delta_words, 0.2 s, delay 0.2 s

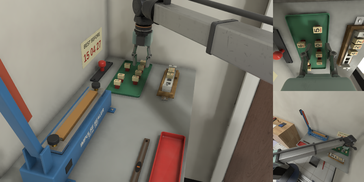R 39 441 905, 0 100 0, 97 0 -24, 40. Base. Camera 1345, 2 54 84, 100 -4 0

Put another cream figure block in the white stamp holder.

R down 13 tipaway 0
